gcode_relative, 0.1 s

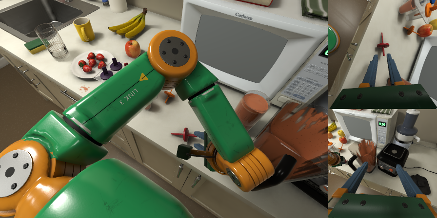R 251 -285 317, 80 27 -54, 29 -96 -4, 80. L 329 61 77, 40 42 -82, 69 44 57, 24. Camera 111 36 522, 47 31 -82, 55 -84 0

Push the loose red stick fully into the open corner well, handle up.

T2 G91 G1 X0.2 Y0.7 Z-0.8
